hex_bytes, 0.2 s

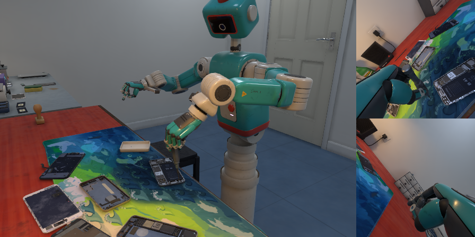R -206 244 984, -56 74 -38, -61 -67 -42, 0, tips 14 29 53, 12 32 82, 4 29 49, -6 27 43, -15 25 40. L -9 254 557, -11 97 22, 90 0 44, 4, tips 9 -22 82, 10 -42 83, 4 -29 43, -6 -27 38, -14 -27 34. Camera 1108, 0 31 95, 100 1 0

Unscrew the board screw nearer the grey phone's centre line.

800800800800800800FFF80080080080080080080080080080080080080080080086F78C8237BE887993FFF800800800800800800800800800800800800800800800
